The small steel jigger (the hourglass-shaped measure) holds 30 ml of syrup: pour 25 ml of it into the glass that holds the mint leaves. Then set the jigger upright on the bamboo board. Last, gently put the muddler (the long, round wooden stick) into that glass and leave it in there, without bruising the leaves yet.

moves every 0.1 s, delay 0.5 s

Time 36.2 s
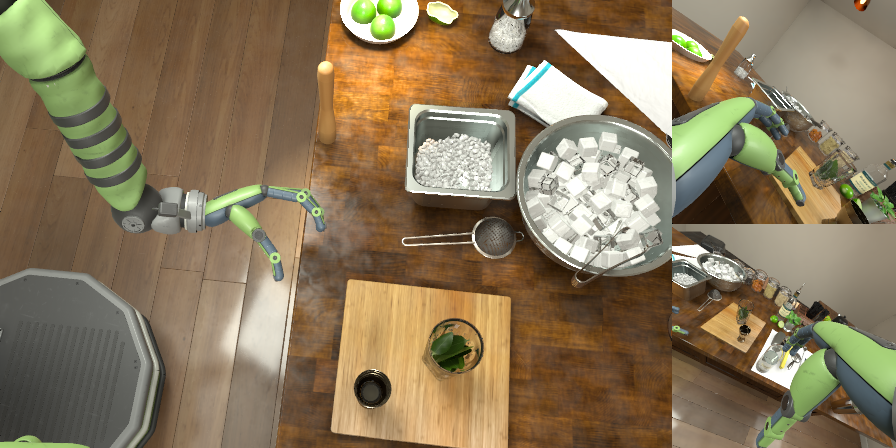C569 R438673252500600500600500490118t515472641i523610644m506610644e322620220 L483739335577522441438507422085t515509643i523410644m506410644e393653385

L479479569496494498500
L479479568497494498500
L479479569497493498500
L481480569497493499500
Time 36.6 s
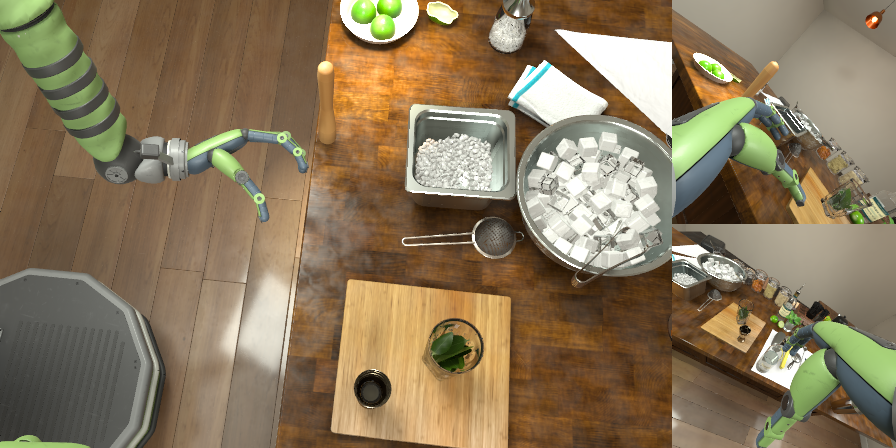C569 R438673252500600500600500490118t515472641i523610644m506610644e322620220 L475732359582519446444505417085t515509643i523410644m506410644e380645398

L489482568497493499500
L501484564497494499500
L519491545
L533498523498497499500
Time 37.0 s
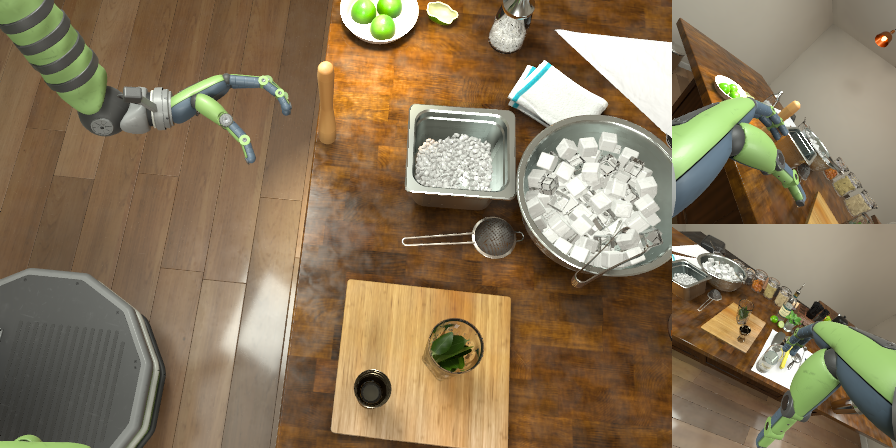C569 R438673252500600500600500490118t515472641i523610644m506610644e323620220 L470727379585516450449503414085t515509643i523410644m506409644e371640404

L534503505
L527504496
L515502495
hold
